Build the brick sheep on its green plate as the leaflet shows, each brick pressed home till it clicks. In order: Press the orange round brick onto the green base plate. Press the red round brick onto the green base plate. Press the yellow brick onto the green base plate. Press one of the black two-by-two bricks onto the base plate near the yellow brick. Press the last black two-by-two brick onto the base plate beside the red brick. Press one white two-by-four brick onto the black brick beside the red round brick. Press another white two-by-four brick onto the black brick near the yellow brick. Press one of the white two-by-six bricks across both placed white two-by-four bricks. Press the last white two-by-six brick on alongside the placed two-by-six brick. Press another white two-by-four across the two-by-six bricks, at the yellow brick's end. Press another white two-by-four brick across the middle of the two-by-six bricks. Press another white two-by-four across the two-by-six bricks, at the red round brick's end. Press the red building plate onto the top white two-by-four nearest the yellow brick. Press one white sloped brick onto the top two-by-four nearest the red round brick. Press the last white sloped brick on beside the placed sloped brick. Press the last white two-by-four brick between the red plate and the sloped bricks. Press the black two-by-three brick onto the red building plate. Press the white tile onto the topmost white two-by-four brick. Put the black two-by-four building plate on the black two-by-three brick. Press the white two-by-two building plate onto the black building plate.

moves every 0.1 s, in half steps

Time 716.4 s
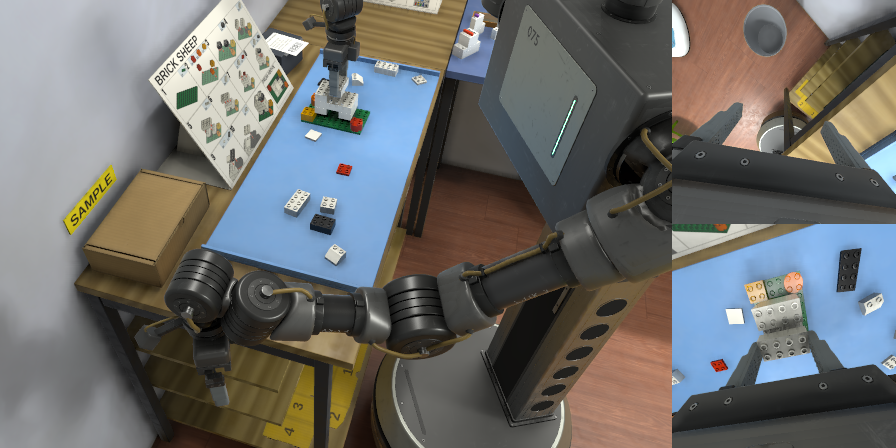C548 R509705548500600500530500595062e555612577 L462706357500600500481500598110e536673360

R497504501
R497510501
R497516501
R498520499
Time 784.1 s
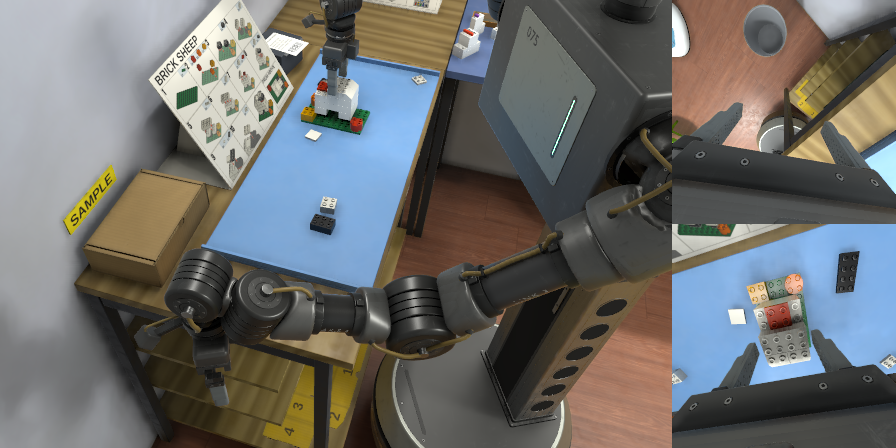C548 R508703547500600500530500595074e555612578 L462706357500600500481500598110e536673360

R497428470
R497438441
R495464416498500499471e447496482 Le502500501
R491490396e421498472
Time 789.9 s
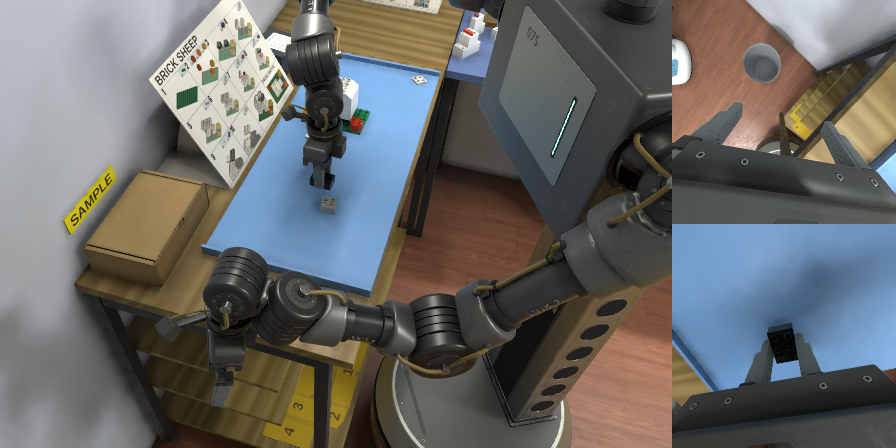C548 R500713471500600500533500595030e496618525 L460706356476597495481500598110e545682358

R496470613
R496470613
R496472613
R498472614501498498500
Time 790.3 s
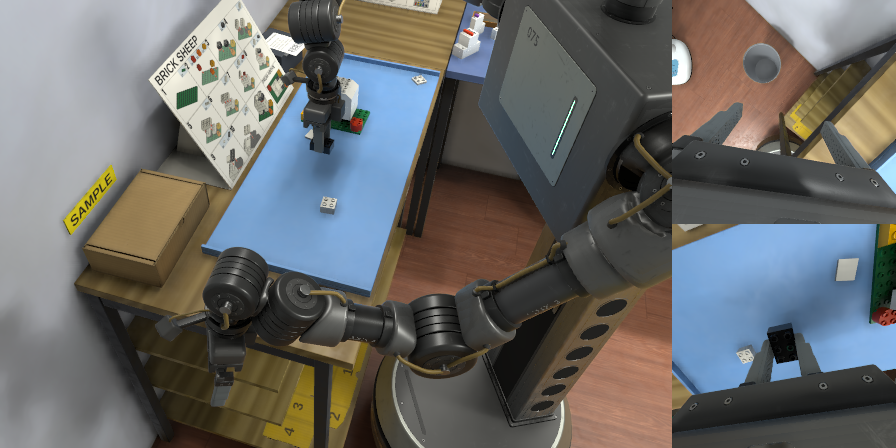C548 R500706496500600500532500595030e509613547 L460706356476597495481500598110e545682358

R496470613e583474587
R496470613e585476577
R497470611
R497470611
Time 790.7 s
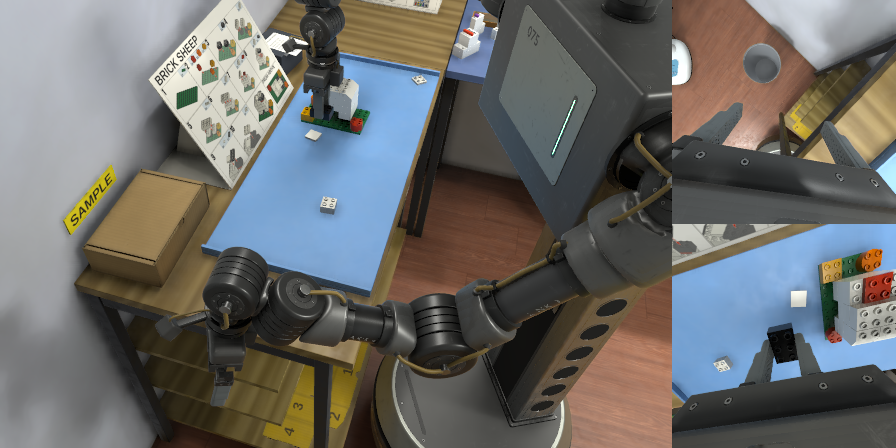C548 R499700518500600500531500595030e527609564 L460706356476597495481500598110e545682358

R496470613502498501500
R496472613
R496474608
R495478599
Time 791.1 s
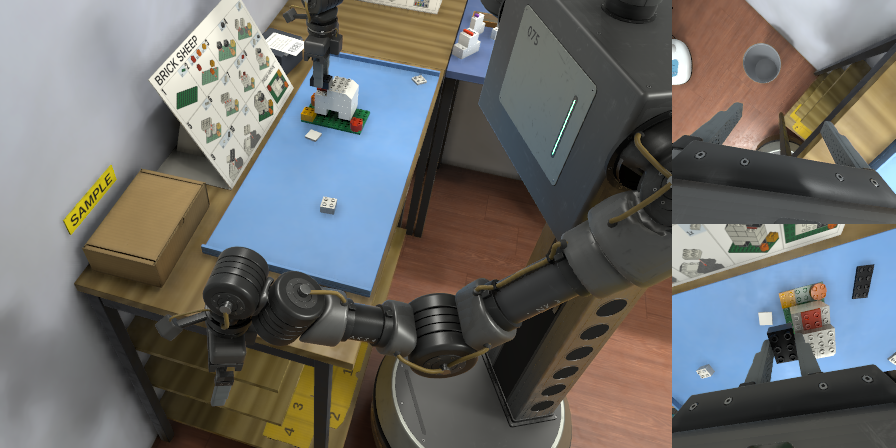C548 R498696538500600500530500595030e543608573 L460706356476597495481500598110e545682358

R498500581
R497522558
R499532530
R499528511
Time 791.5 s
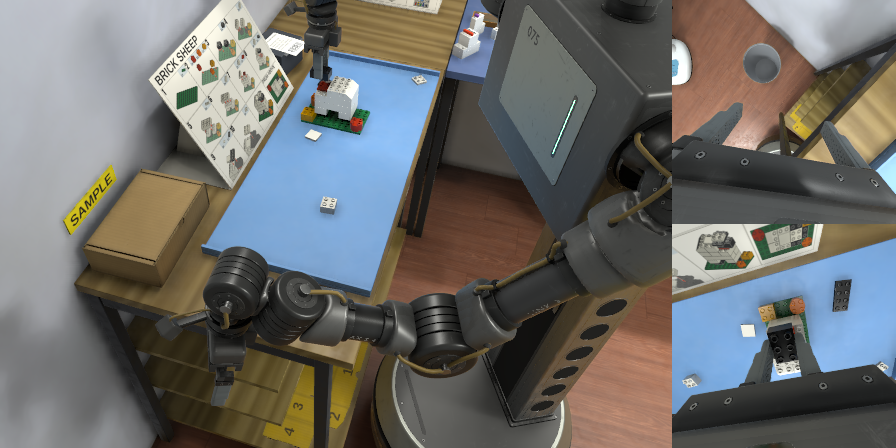C548 R498699551500600500530500595030e548610575 L460706356476597495481500598110e545682358

R500516500
hold
hold
hold
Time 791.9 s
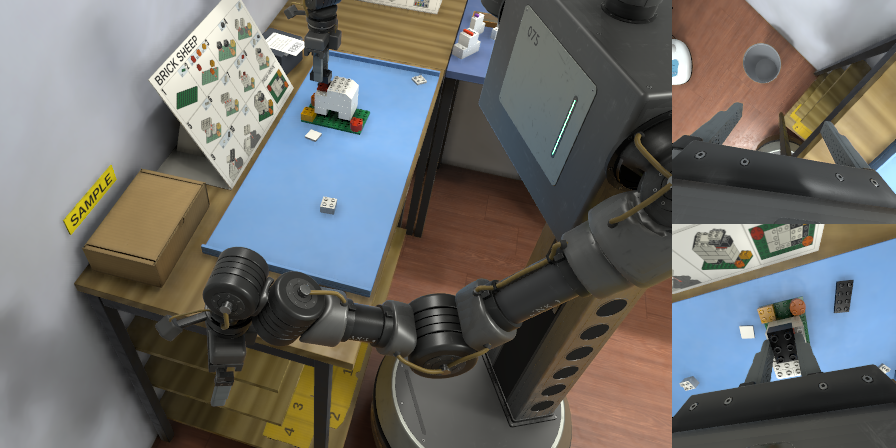C548 R498700551500600501530499595030e548610575 L460706356476597495481500598110e545682358

R500504500
R500508500
R501510498
R503510499
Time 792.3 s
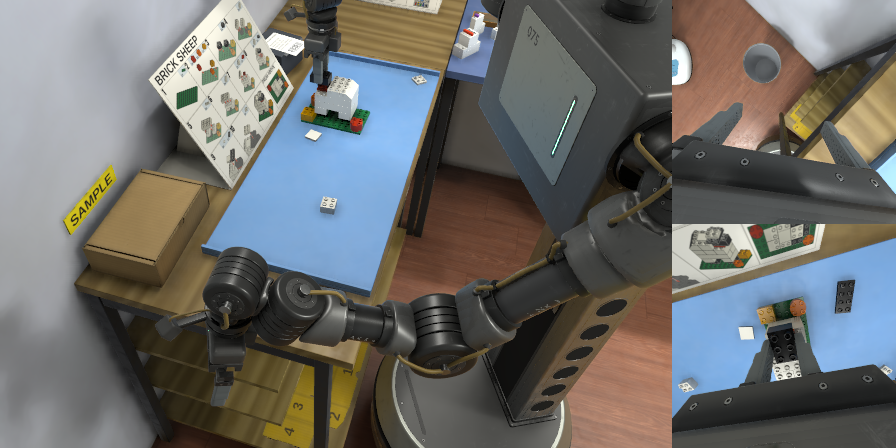C548 R498702550500600501530499595030e548610575 L460706356476597495481500598110e545682358

R503512499
R503512499
R501510498
R500508500
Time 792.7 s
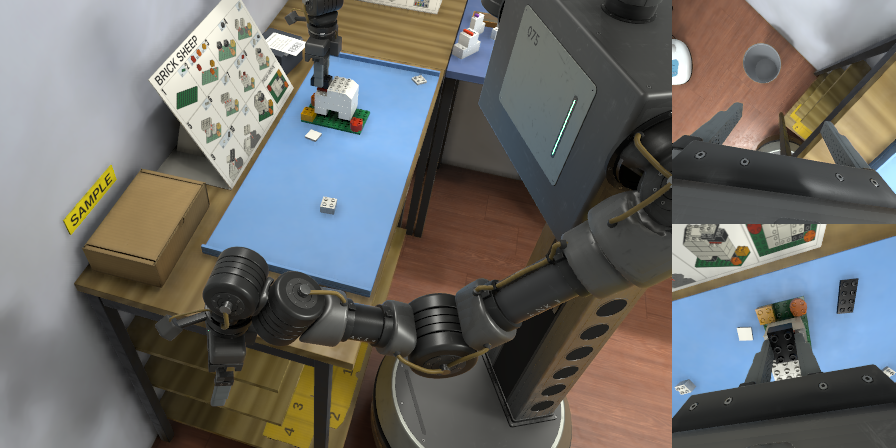C548 R498704550500600501530499595030e547611575 L460706356476597495481500598110e545682358

hold
R500502500499500502500
hold
hold
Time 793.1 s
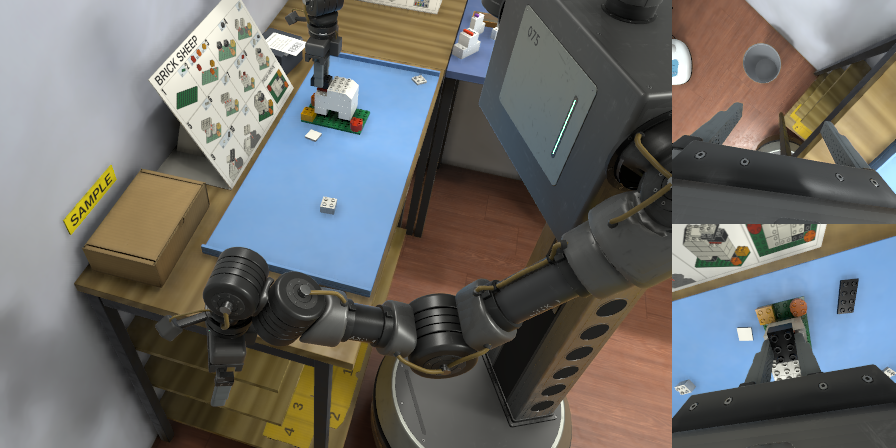C548 R498704550500600500530500595030e547611575 L460706356476597495481500598110e545682358

R501502503
R502502505
hold
R500504504
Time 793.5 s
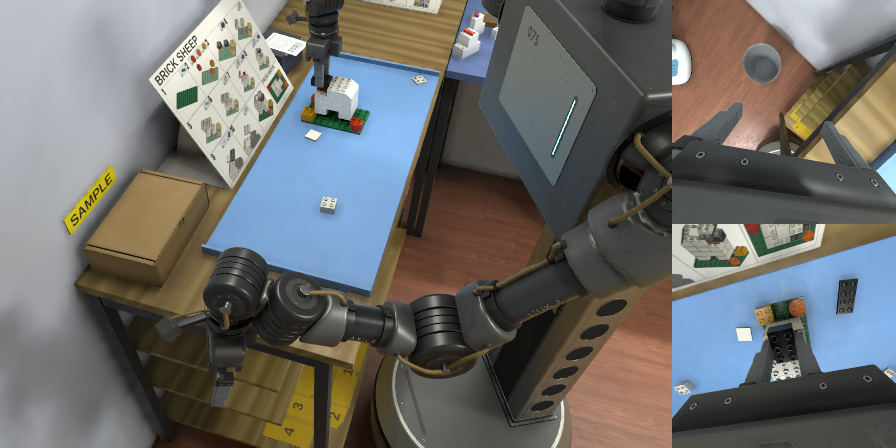C548 R498704551500600500530500595030e548611575 L460706356476597495481500598110e545682358

R500508500
R499514497
R499524497
R499528497
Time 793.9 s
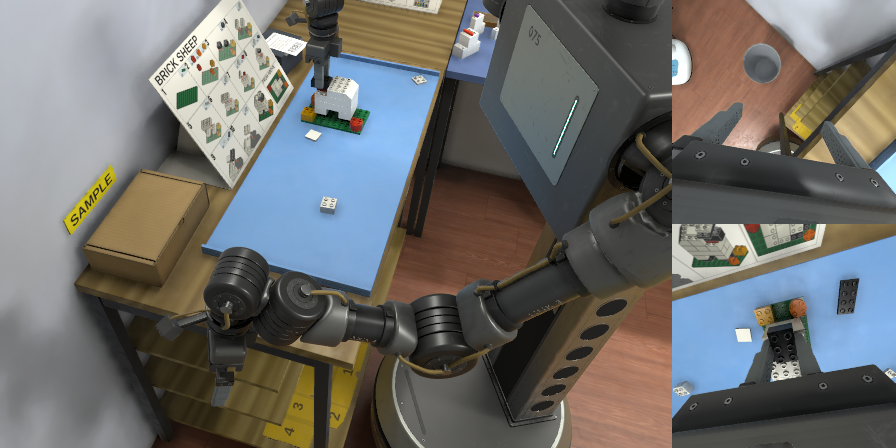C548 R498705551500600501530500595030e547611575 L461706356476597495481500598110e545682358

R498530499
hold
R500530500
hold
